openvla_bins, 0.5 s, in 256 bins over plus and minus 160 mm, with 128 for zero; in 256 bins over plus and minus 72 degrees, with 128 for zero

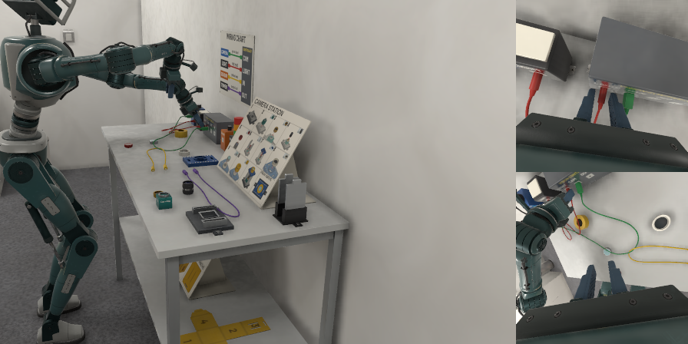R -360 -323 1938, -20 72 67, 34 69 -64, 24. L -268 -225 2220, 45 76 47, 39 30 -87, 26. Base. Camera 572, 4 -95 -32

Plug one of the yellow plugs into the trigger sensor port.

131 148 113 124 148 128 55 113 97 115 128 128 130 59 128 128 128
